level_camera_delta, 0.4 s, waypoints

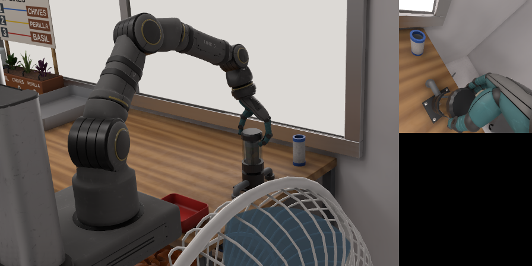R 99 597 1530, -29 94 15, 84 33 -44, 51, tips 12 8 104, 17 72 105, 3 71 105. Base. Camera 1528, -2 35 93, 100 7 0

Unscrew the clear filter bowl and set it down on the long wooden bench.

R500499501501372501485t502527495i500483498m501490498 B500500500
